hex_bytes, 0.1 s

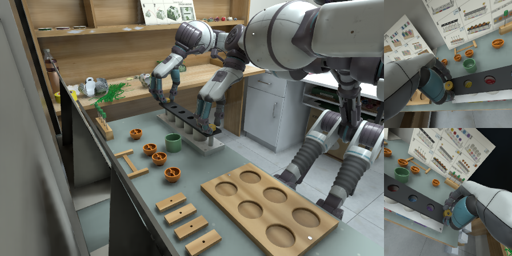R -105 318 902, -1 100 -1, -86 -1 -51, 17, tips 20 38 153, 34 74 154, 8 78 154. L 55 316 654, -1 100 0, 63 0 78, 36, tips 21 -30 153, 34 -87 154, 9 -87 154. Camera 408, -1 45 89, 100 2 0

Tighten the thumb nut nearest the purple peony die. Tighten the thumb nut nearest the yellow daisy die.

8018018008008007FFFB38008008008008008008008008008008008008008007FFB5B8008008007FA8197FE80080C7FF
